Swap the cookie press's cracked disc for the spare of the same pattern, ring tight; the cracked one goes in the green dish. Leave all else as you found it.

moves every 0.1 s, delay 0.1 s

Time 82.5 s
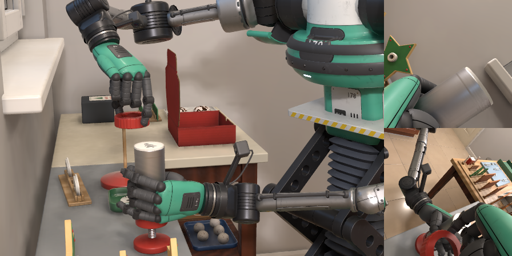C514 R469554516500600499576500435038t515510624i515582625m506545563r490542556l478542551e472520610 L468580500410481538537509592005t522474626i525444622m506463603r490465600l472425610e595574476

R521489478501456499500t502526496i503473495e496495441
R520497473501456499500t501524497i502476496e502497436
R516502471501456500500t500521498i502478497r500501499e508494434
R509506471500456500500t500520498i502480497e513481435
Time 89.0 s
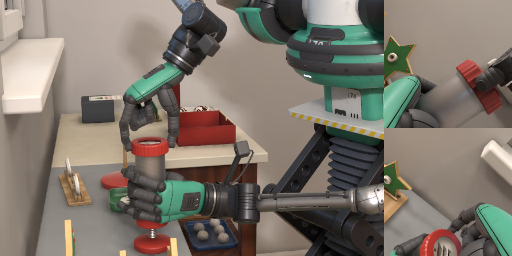C514 R478563494501600498401501486038t516511624i516582625m506545563r490543556l478542551e476482576 L468580500410481538537510592005t522474626i524444622m506463603r490465600l472425610e595574476

R501500501502555501500
R501500501501554501500e516511461
R500500500501553501500
R501500500501546501500t501524497i501475496
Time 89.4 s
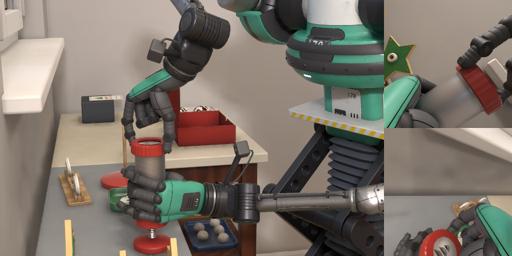C514 R478563494500600499422501563038t516510624i516582625m506545563r490543556l478542551e482487559 L468580500410481538537510592005t522474626i524444622m506463603r490465600l472425610e595574476

R501500501501536500500e507513485
R500500501501521500500
Rt501523497i501477496
R501500501500501500500
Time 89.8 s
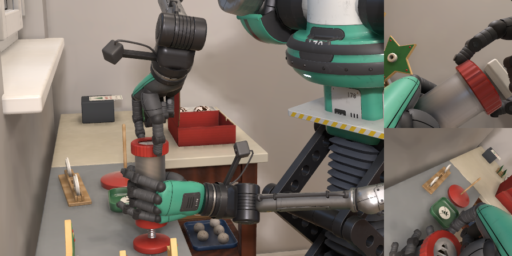C514 R478563494500600500457500590038t515509624i515581625m506545563r490543556l478542551e486492552 L468580500410481538537510592005t522474626i524444622m506463603r490465600l472425610e595574476

Rt502522498i502478497
Ri502479497
Rt501518499i501483498
R500500500500499500500t500507500i500494500
R500500500500496500500t499500500i500501500
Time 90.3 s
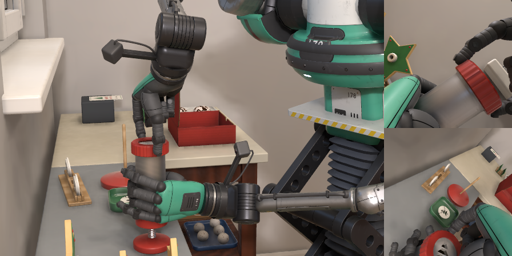C514 R478563495500600500457500590039t516509625i515581625m506545563r490543556l478542551e486492552 L468580500410481538537510592005t522474626i524444622m506463603r490465600l472425610e595574476

R500500500501486500500t500499500i500501500
R501500501501473500500t499498500i500501500
R500500501500460500500t499498500i500502500e493483518
R500499501500450500500t499496500i500506500m500500501r500499501l500500501
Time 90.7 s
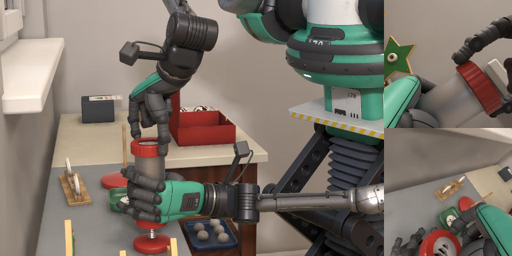C514 R478563494500600501433500574043t516506625i515584625m506545563r490543556l478542551e485490554 L468580499410481538537509592005t522474626i524444622m506463603r490465600l472425610e595574476

R501499501500446500500t500495500i500507500m500499506r500498503l501498503
R501499501500445499500t500498500r500496505l500499503e488483537
R500500501500445499500m500500506r500498506l501498505
R501500501499445499500m500500506l500499503e487493547
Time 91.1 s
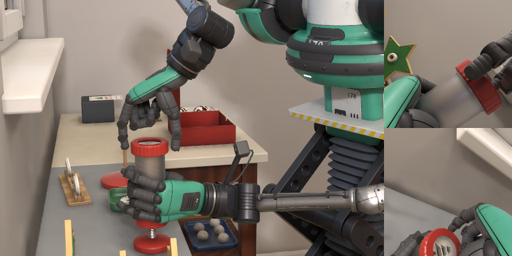C514 R478563494500600501400500502049t515503625i515590625m506544568r490540560l478540554e480483566 L468580500410481538537509592005t522474626i524444622m506463603r490465600l472425610e595574476

R501500500499445499500m500500505r500499503
R501499500499446499500m500500504r500500502l500500502e491502547
R500499500499449499500r500500502
R500500501499452499500e498500533
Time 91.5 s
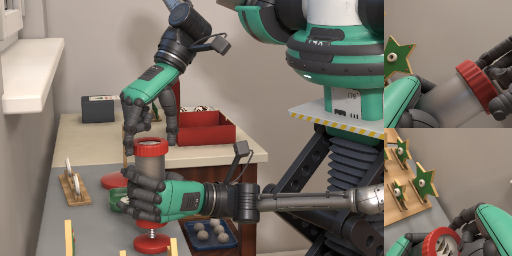C514 R479563495500600501431500428049t515503625i515591625m506544574r490540564l478539557e474481586 L468580500410481538537510592005t522474626i524444622m506463603r490465600l472425610e595574476

R499500501500456499500r500500502l501500502
R499498500499463499500
R499499499499467499500
R499500499499468499500e492526510
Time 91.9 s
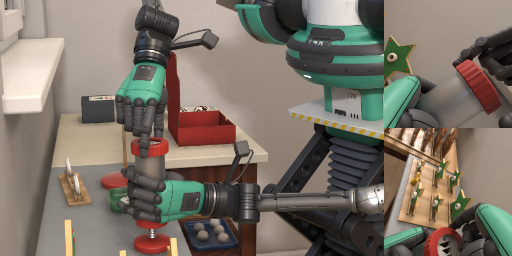C514 R479563495499600500486500401049t515503625i515591625m506544574r490540566l479539559e474482596 L468580500410481538537509592005t522474626i524444622m506463603r490465600l472425610e595574476

R499499499500466499500
R499500500500465499500
R500500500499463499500
R500499500500455499500
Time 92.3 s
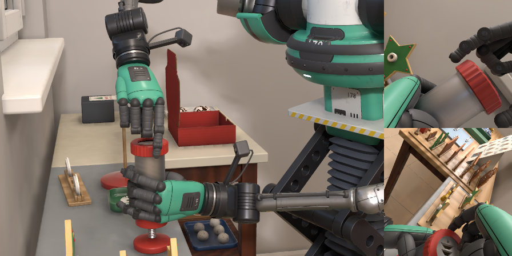C514 R478563495500600500536500407049t515503625i515591625m506544574r490540566l479539560e470494598 L468580500410481538537509592005t522474626i524444622m506463603r490465600l472425610e595574476

R500499499500448499500e499523466
R500500499500445499500
R501499499500444500500e507510448
R501500500500444500500
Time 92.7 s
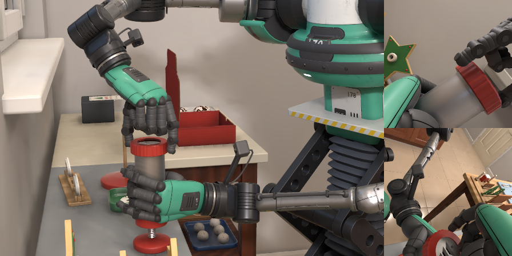C514 R478563495500600500590499457049t515503625i515591625m506544574r490540566l479539560e470505585 L468580500410481538537509592005t522474626i524444622m506463603r490465600l472425610e595574476

R500499499500444500500e517502443
R500499500501444501500
R500498500501446502500
R500499500501454501500e520497464
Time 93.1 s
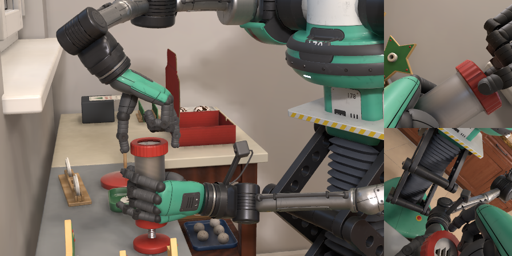C514 R478563495501600499592499538049t515503625i515591625m506544574r490540566l479539560e477507563 L468580499410481538537509592005t522474626i524444622m506463603r490465600l472425610e595575476

R500499500501464501500
R499499500501480502500
R499499500501493502500
hold
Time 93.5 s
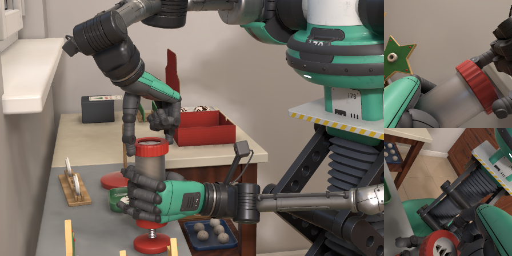C514 R479563494501600500568499574049t515503625i515591625m506544574r490540566l479539560e483506553 L468580500410481538537509592005t522474626i524444622m506463603r490465600l472425610e595575476

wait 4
R500500501
hold
hold
hold
R500499500500501500500t500505500i500495500
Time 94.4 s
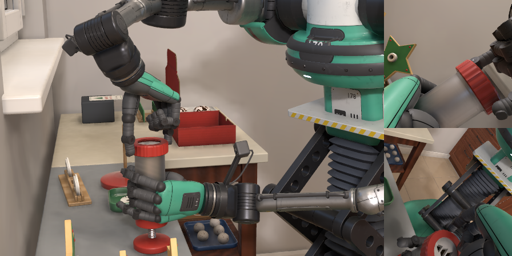C514 R478563495500600500568500574049t515503625i515591625m506544574r490540566l479539560e483506552 L468580500410481538537509592005t522474626i524444622m506463603r490465600l472425610e595575476

R500499500500502500500t500510500i500490500
R501499501500504500500t500510500i501490500m500500499r500501499l500500499
R501500501500508500500t500499500i500499500m499500500r500501500l500499500
R500500500500518500500t501509500i501491500m500500499r500500499
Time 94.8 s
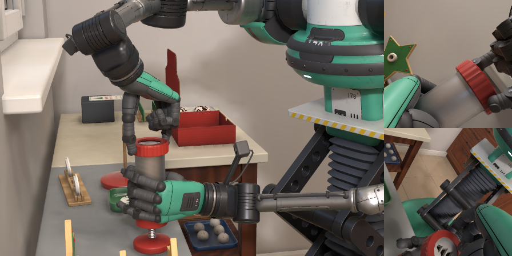C514 R478563495500600500571500570040t514509625i515583625m506544574r490540566l479539559e483506553 L468580500410481538537510592005t522474626i524444622m506463603r490465600l472425610e595575476

R500500500500529500500t503527496i502474496m500500497r500500498l500500498e490500517
R501500501500541501500t504544489i504458488r500500497l501500497
R501500501500550501500t505545487i505456486m500500497r500500497
R500500501499554500500t505546486i507455485m500500497r500500497l501501497e479499551
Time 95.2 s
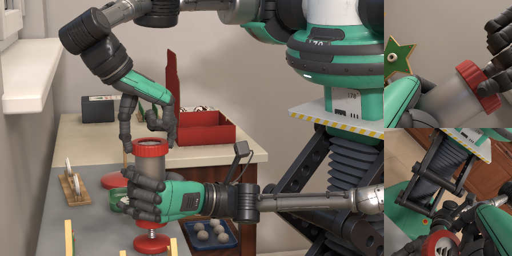C514 R478563494499600501596500528037t515511625i513582625m506544571r490540563l479539557e478506560 L468580499410481538537509592005t522474626i524444622m506463603r490465600l472425610e595574476

R500500501499555500500t503540490i507460489m500500497r500500497
R501501501499555500500t501532493i506466492m500500497r500500497l500500498e487493556
R501501501499555500500t500523496i503474496m500500497r500500497l500500498
R501501502499555500500t502517498i500481498m500500497l500500498e496486547
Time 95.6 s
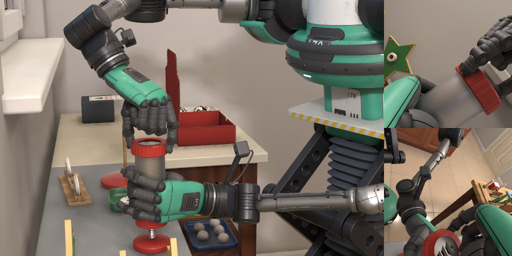C514 R478563494500600501586501449037t514511625i516583626m506544567r490540560l479540554e470505581 L468580500410481539537510592005t522474626i524444622m506463603r490465600l472425610e595574476

R501501502499553500500t503511499i500487499m500500497r500501497l500501498
R501501501499546501500t503508499i500490499m500500497l500501498e504469524
R501501501500538501500t503510499i501488499m500501498
R500501501500534501500t503517499i501481498m500501500r499502500l500501500e508464503
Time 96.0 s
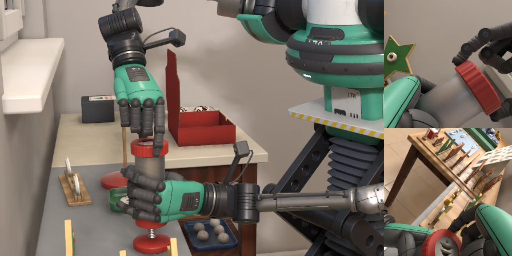C514 R478563494500600500530500405039t515510624i515583625m506544564r490541557l479541552e470496597 L468580500410481539537510592005t522474626i524444622m506463603r490465600l472425610e595574476

R500501502500533501500t503528496i503470495e508469498
R501501502501532500500t503533493i504465492r499502500l500501500e505483496
R501502502501532500500t502532493m500500499r500501499e499503499
R501501501501535501500t503531494i503466493e496512495
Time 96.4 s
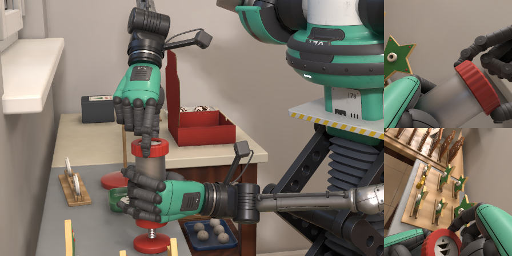C514 R478563494501600500482500402037t515512624i516583625m506545564r490543557l478542552e473485598 L468580500410481538537510592005t522474626i524444622m506463603r490465600l472425610e595574476

R500501501501542502500t503529494i501467493l500500499
R501501501501548502500t504526495i501469494
R501501500501552501500t503523496i501473495e503496461
R500501500501554501500t501520497i502476497
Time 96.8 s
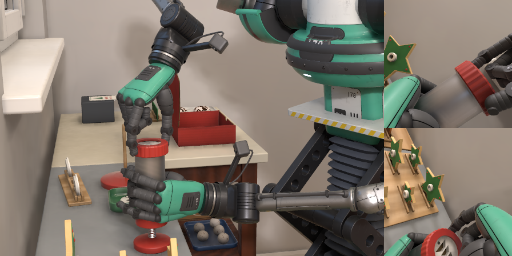C514 R478563495501600499426500432037t517512624i515583625m506545563r490543556l478542551e472488592 L468580500410481538537510592005t522474626i524444622m506463603r490465600l472425610e595574476

R500500500502555502500t500518498i502479498e509499449
R500500501502555501500t500517498i502481498
R500500501501555501500t499516498i501482498e514509452
R501500501501555501500t500521497i501478497
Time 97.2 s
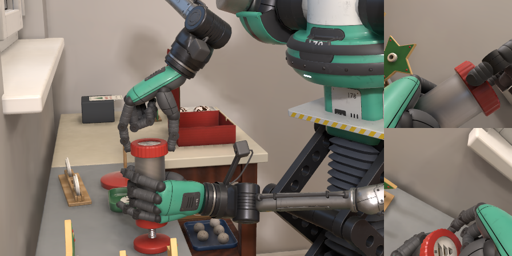C514 R478564494501600499400501508039t517510624i516583625m506545563r490543556l478542551e476488572 L468580500410481538537510592005t522474626i524444622m506463603r490465600l472425610e595574476

R501499500501555501500t500526496i502474495
R500499500501553501500t500528496i502473495e515512468
R500500501501545501500e516500475
R500499501500535501500t500527496i502474496e513496482
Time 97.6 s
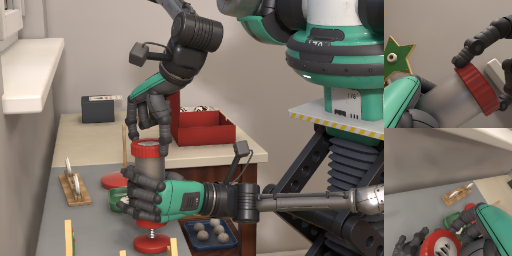C514 R478564494500600500436500577038t516510624i515582625m506545563r490543556l478542551e482494556 L468580500410481538537510592005t522474626i524444622m506463603r490465600l472425610e595575476

R501499501500520500500t501526496i503476496
hold
Rt501525497i502477496
Re502495499
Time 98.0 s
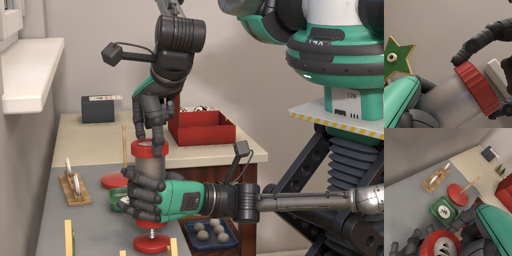C514 R478564495500600500457500591039t516510624i516581626m506545563r490543556l478542551e485493552 L468580500410481538537510592005t522474626i524444622m506463603r490465600l472425610e595575476

hold
R500499500
Rt501527496i502476496
Rt501520498i502482498
R500499501500498500500t500507500i500494500
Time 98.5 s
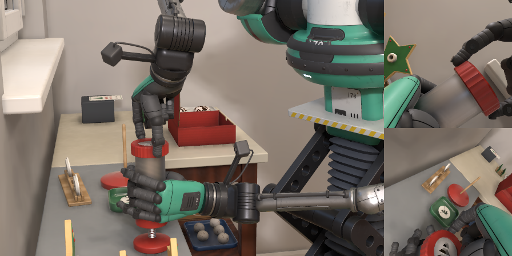C514 R478564494500600500457500590039t516509624i515581625m506545563r490543556l478542551e486492551 L468580500410481538537510592005t522474626i524444622m506463603r490465600l472425610e595574476

R500499501500495500500t500499500i500501500
R501499501500485500500t500499500i500501500
R501500501500472500500t499499500i500502500
R500500501500459500500t499498500i500502500
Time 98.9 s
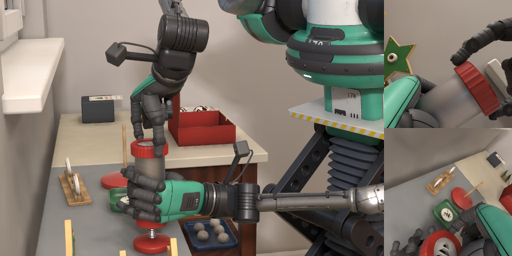C514 R478564495500600500448500585042t517507625i515583626m506545563r490543556l478542551e485491553 L468580499410481538537510592005t522474626i524444622m506463603r490465600l472425610e595574476

R500500501500450500500t499495500i500506500m500500502r500499501l500499501e491481525
R500499501500445500500t499495500i500506500m500499505r500500503
R501499501500445500500t499498500m500498507r500498506l501498505
R501499500500445499500m500499507r500499503l501499503e487489542
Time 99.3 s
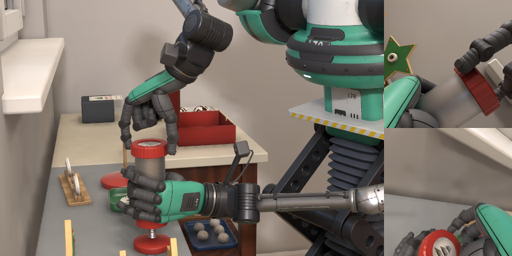C514 R478564495500600500405500530049t516503625i515588626m506545565r490542557l478541552e481484563 L468580499410481538537510592005t522474626i524444622m506463603r490465600l472425610e595575476

R501500500500445499500m500500506r500497504l501499503
R501500501499445499500t500501500r500498504l501499504e489497549
R500500501499446499500
R500499500499449499500m500500501l500500504e494505541
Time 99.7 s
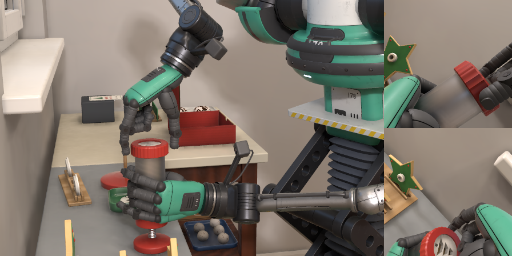C514 R478564495500600501413500450049t515503625i515590626m506544573r490540563l479539556e475481582 L468580499410481538537509592005t522474626i524444622m506463603r490465600l472425610e595574476

R500500500500452499500m500500501r500501501l500500501e499498529
R500500500500457499500r500501501l500500501
R499498500499464498500
R499499500499468498500e494519512
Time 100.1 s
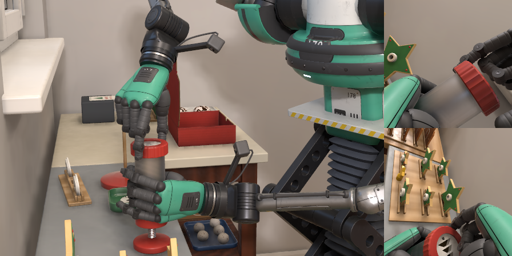C514 R479564495499600501469501405049t515503625i515590626m506544574r490540565l479539559e474481595 L468580500410481538537510592005t522474626i524444622m506463603r490465600l472425610e595574476

R499499499499469499500
R499500500499467499500
R499500499499465499500
R500500500500463499500
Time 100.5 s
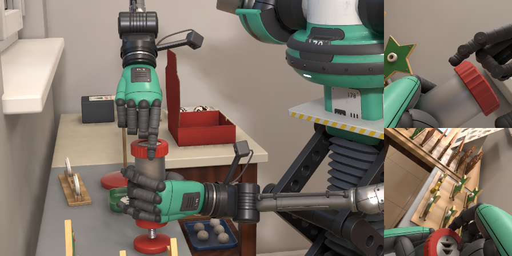C514 R478564495499600500517500401049t515503625i515590626m506544574r490540566l479539560e471491598 L468580500410481538537509592005t522474626i524444622m506463603r490465600l472425610e595574476

R501499500500456499500
R500499499500448499500e499522466
R500500499500444499500
R501499499500444500500e507511448
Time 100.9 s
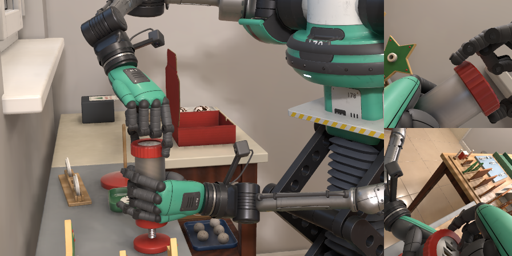C514 R478564495500600500573500432049t515503625i515590626m506544574r490540566l479539560e469503590 L468580500410481538537509592005t522474626i524444622m506463603r490465600l472425610e595574476

R501499500500444500500
R500499500500444500500e517502444
R500500500501444501500
R499499500501446502500
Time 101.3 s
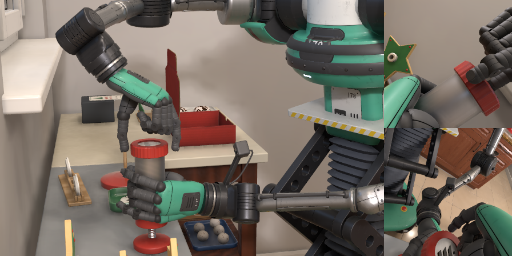C514 R478564495501600499600499508049t515503625i515590626m506544574r490540566l479539560e474507568 L468580500410481538537509592005t522474626i524444622m506463603r490465600l472425610e595574476

R500499500501454501500e520496464
R500498500501465501500
R499498500501480502500
hold
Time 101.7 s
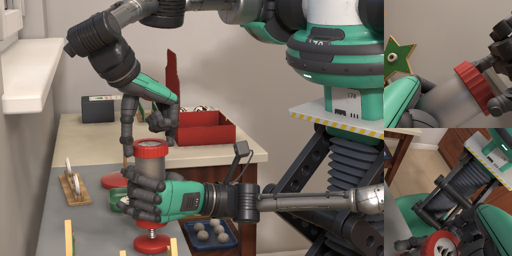C514 R478564495502600499572499569049t515503625i515590626m506544574r490540566l479539560e482506553 L468580499410481538537509592005t522474626i524444622m506463603r490465600l472425610e595574476

R499500501501499501500
R500500500
hold
R501499500t500502500i500498500
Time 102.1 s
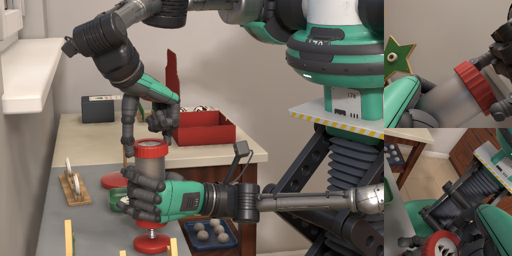C514 R478564495501600500568499574049t515503625i515590626m506544574r490540566l479539560e483506552 L468580500410481538537509592005t522474626i524444622m506463603r490465600l472425610e595574476

R501499501500501501500t500508500i500493500
R500499501500502501500t500511500i500489500
R500500500500504500500t500511500i500489500
R500500500500508500500t500499500i501500500
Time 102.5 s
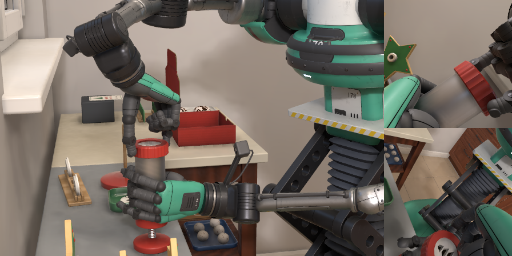C514 R478564495500600500569500573041t515508625i515584626m506544574r490540566l479539560e483506552 L468580500410481538537510592005t522474626i524444622m506463603r490465600l472425610e595574476

R501500500500518500500t502516499i502484499m500500498r500500499l500501499
R501500501500529500500t503533494i503467493m500500497r500500497l501500497e489499518
R500500501499541500500t505546488i504456486m500500497
R500500501499549500500m500500497r500500497l501501497
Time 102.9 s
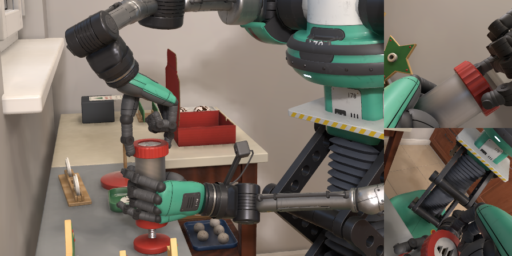C514 R478564494500600501585500552038t514509625i516582626m506544573r490540565l479539558e481506556 L468580499410481539537509592005t522474626i524444622m506463603r490465600l472425610e595574476

R500500502500553500500t506546486i500455484m500500497r500500497l501501497e479500550
R500500502500554500500t515546486i486458484m500500497
R501500501499555500500t523544486i486457483m500500497r500500497l500500498e486494556
R501501501499555501500t521545486i496454483m500500497r500500497l500500498
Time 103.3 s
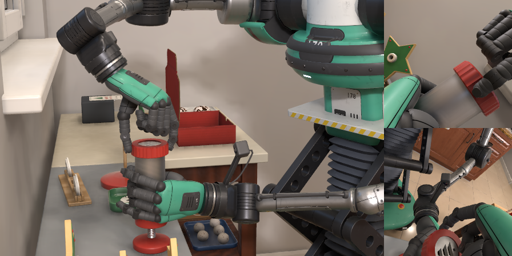C514 R478564495500600501598500479035t505513624i525581626m506544569r490540561l479540555e472506575 L468580500410481538537510592005t522474626i524444622m506463603r490465600l472425610e595575476

R501501501499554500500t513545486i501454484m500500497l500500498e496486547
R502501501499552500500t505543486m500500497r500501498l500501498
R502501502499545500500e503475525
R502501502499537500500t501543487i504453485m500501498r500501499
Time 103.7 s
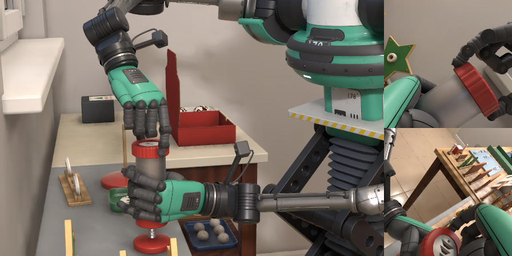C514 R478564494500600500552500415036t522512625i517583625m506544565r490540558l479540552e469500595 L468580500410481538537510592005t522474626i524444622m506463603r490465600l472425610e596575476

R502501501500533500500
R502501501500531500500r499501499l500501499
R501501501500530501500e505480498
R501501501501530501500t500543487i508454486r499501499
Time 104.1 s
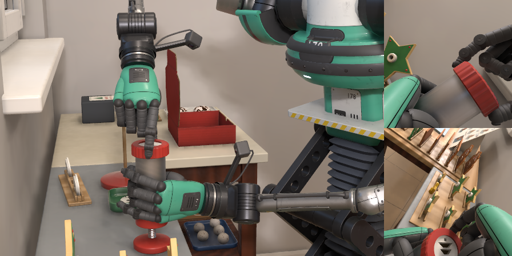C514 R478564494501600499503499400036t522513625i513583625m506545563r490541557l479541552e472488598 L468580500410481538537510592005t522474626i524444622m506463603r490465600l472425610e595575476

R500501501501530501500
R500501501500530501500
R500500501500530501500t498543487r500501499
R500500500501530501500
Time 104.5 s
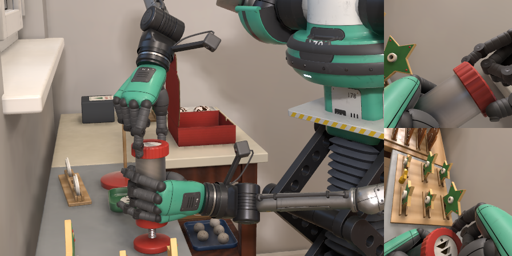C514 R478564495501600499459500409036t522513625i513583625m506545563r490542556l478542551e473484596 L468580500410481538537510592005t522474626i524444622m506463603r490465600l472425610e595574476

R500501500501531502500
R500500500501531502500t498543487i508453485e503495475
R500500501501530501500
R500500501501530501500t497543487
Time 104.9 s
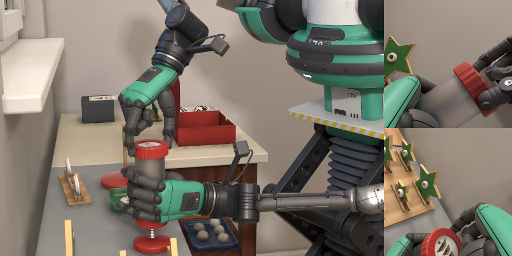C514 R478564494500600499423500436036t520513625i513583625m506545563r490543556l478542551e473484587 L468580500410481538537510592005t522474626i524444622m506463603r490465600l472425610e595574476

R499500501500531501500
R499500501500530501500e507500472
R499500501501526501500
R499500501501522501500t509543487
